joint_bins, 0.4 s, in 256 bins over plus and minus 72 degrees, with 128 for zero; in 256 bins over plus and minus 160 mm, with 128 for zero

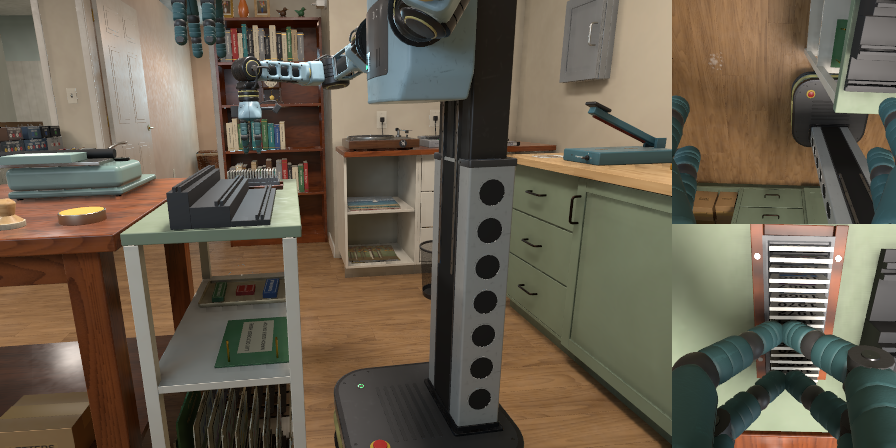R joints 42 77 -46 115 -100 91 123, 410 -354 917, 0 -1 -100, 0 100 -1, 0, tips 19 -7 131, 19 6 131, -19 7 131, -19 -6 131. L joints 121 61 -100 105 -71 103 -44, 438 271 1113, 0 0 -100, 0 -100 0, 112, tips 19 66 131, 19 -66 131, -19 -66 131, -19 66 131. Torso joints 694. Base. Camera 340 978 1005, -12 -96 -24, -99 13 -2

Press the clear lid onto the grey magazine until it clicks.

128 128 128 128 128 128 128 0 128 128 128 128 129 128 128 128 128 128 127 128 128 128 128 128 128 128 128 255 128 128 128 128 128 128 128 128 128 128 128 128 128 97 77 136
